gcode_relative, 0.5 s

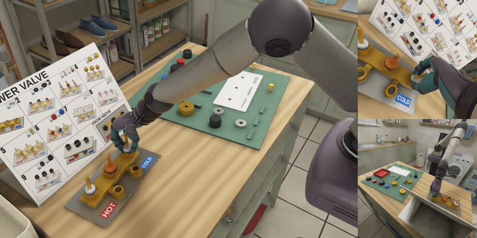R 631 238 914, 0 0 -100, 98 18 0, 21, tips 15 27 125, 24 63 125, 7 63 125, -10 43 56, -22 42 51. Base. Camera 115 682 1577, 45 -62 -64, -81 -59 0

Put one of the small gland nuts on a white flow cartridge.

G91 G1 X13.1 Y-70.4 Z16.0 A-0.2 B0.0 C0.0 S60.0
M100 (thumb) -0.1 -18.1 0.3
M100 (index) 0.1 18.9 0.1
M100 (middle) 0.0 19.6 -0.1
M100 (ring) 0.3 -2.1 6.3
M100 (little) -0.5 -2.2 5.1
